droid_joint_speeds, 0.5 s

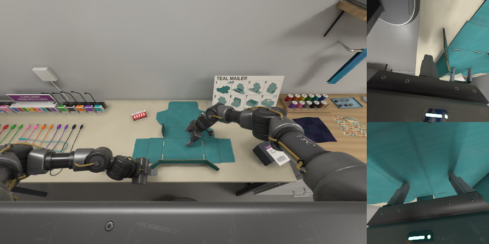R joints 60 10 -101 54 -39 8 41, 543 -21 18, 0 50 -86, -100 -1 0, 99. L joints 43 48 -98 119 -27 -33 36, 308 145 65, 12 -50 -86, 99 0 14, 0. Torso joints 940. Base. Head 0 55. Camera 118 0 786, 57 0 -82, 0 -100 0

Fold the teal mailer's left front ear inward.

[0.00, 0.00, 0.00, 0.00, 0.00, 0.00, 0.00, 0.09, -0.17, 0.13, 0.01, -0.19, 0.31, 0.17, -0.42, 1.00, 0.000, 0.000, 0.000, 0.000, 0.00, 0.00]
